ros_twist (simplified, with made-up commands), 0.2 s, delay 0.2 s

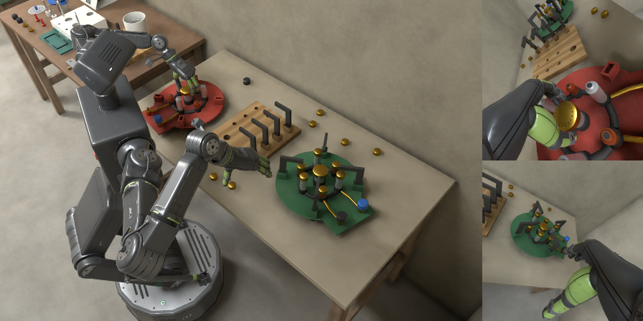R 297 -360 1154, 1 0 -100, 100 -1 1, 96, tips 15 -12 123, 21 106 124, 4 106 125, -13 107 122, -28 104 102. L 334 357 921, 3 0 -100, -55 84 -1, 55, tips 16 -12 124, 24 -82 125, 6 -82 125, -10 -42 56, -22 -41 51. Base. Camera 36 -1053 2082, 22 61 -76, 91 -41 -6

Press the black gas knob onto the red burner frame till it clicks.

right_twist: {linear: {x: 0.000, y: 0.000, z: 0.000}, angular: {x: 0.00, y: 0.00, z: 0.00}}
right_gripper: {position: 0.096}
right_thumb: {thumb_x: 0.000, thumb_y: 0.000, thumb_z: 0.000}
right_index: {index_x: 0.000, index_y: 0.000, index_z: 0.000}
right_middle: {middle_x: 0.000, middle_y: 0.000, middle_z: 0.000}
right_ring: {ring_x: 0.000, ring_y: 0.000, ring_z: 0.000}
right_little: {little_x: 0.000, little_y: 0.000, little_z: 0.000}
left_twist: {linear: {x: -0.001, y: 0.001, z: 0.011}, angular: {x: 0.00, y: 0.00, z: 0.00}}
left_gripper: {position: 0.062}
left_thumb: {thumb_x: -0.005, thumb_y: -0.007, thumb_z: 0.000}
left_index: {index_x: 0.000, index_y: 0.000, index_z: 0.000}
left_middle: {middle_x: 0.000, middle_y: 0.000, middle_z: 0.000}
left_ring: {ring_x: -0.005, ring_y: -0.005, ring_z: 0.018}
left_little: {little_x: -0.001, little_y: -0.007, little_z: 0.012}
cmd_vel: {linear: {x: 0.000, y: 0.000}, angular: {z: 0.00}}
